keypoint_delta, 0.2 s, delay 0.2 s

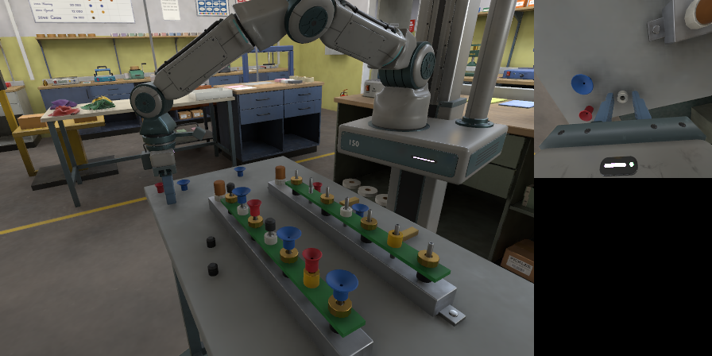R -242 308 630, 0 100 0, 32 0 -95, 33. Base. Camera 326, -1 40 92, 100 4 0

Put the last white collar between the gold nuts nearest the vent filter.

R500503499506500485494501519 B500500500
